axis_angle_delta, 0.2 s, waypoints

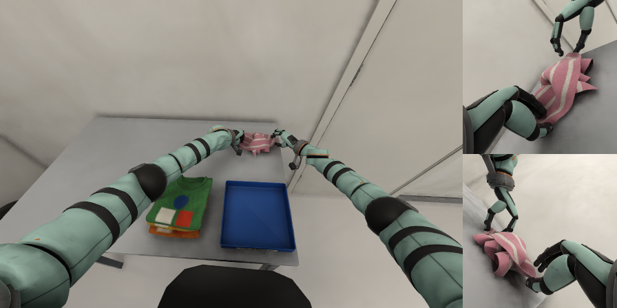R 684 -142 38, 53 42 -73, 57 46 68, 21, tips 13 22 105, 18 56 105, 3 55 106. L 676 16 16, 22 -11 -97, -88 41 -25, 16, tips 13 -24 104, 17 -53 105, 3 -53 105. Base. Camera 124 6 595, 64 6 -77, 8 -100 -1

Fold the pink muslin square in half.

right position: 0.0 -0.1 0.0; gripper: 1.2; thumb: 0.0 0.4 0.0; index: 0.0 -0.5 0.0; middle: 0.0 -0.6 0.0
left position: 0.2 0.0 -0.3; rotation: -0.27 -0.96 0.00 1.3; gripper: 1.0; thumb: 0.0 -0.2 0.1; index: 0.0 0.5 0.0; middle: 0.0 0.5 0.0
base: 0.0 0.0 0.0
